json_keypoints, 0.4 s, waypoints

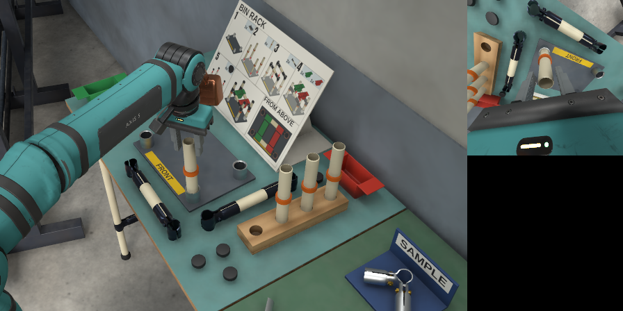R 571 -59 985, 6 1 -100, -1 100 1, 41. Camera -215 -468 1798, 68 26 -69, 35 -94 0
{"arm": {"points": [563.0, -59.9, 1104.7, 570.8, -89.3, 984.7, 570.3, -28.6, 985.2]}}

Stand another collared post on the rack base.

{"arm": {"points": [563.7, -59.7, 1121.9, 571.5, -89.1, 1001.9, 571.0, -28.3, 1002.4]}}
